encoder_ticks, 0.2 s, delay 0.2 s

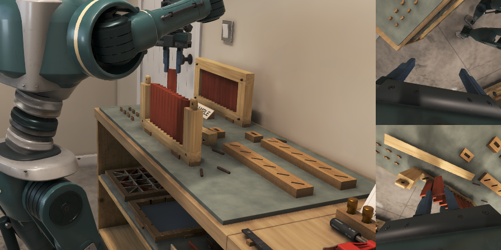R joints 106 5 -101 70 -72 87 41, 501 21 237, -1 -1 -100, 38 -93 0, 31. L joints 126 84 -107 123 -76 104 -34, 330 363 272, 0 0 -100, -96 -27 0, 110. Torso joints 462. Base. Camera -611 -1037 484, 72 64 -27, 67 -74 4
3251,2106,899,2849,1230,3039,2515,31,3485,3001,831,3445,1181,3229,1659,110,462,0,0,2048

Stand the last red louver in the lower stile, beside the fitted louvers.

3228,2013,897,2830,1222,3010,2586,0,3485,3001,831,3445,1182,3229,1659,110,462,0,0,2048
